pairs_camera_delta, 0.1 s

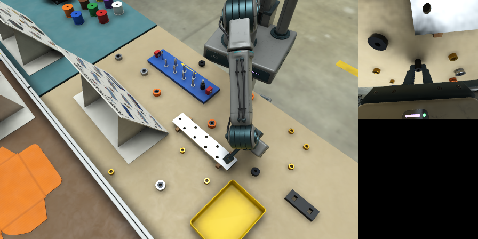R 272 87 951, 42 18 89, -67 -60 43, 18. Base. Camera 883, -4 -55 -83

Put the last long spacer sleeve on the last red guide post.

position x=-2 y=-7 z=-8 rotation rx=-0.1 ry=+0.0 rz=+0.0 grip=-18 | base forward=+0 left=+0 turn_left=+0.0
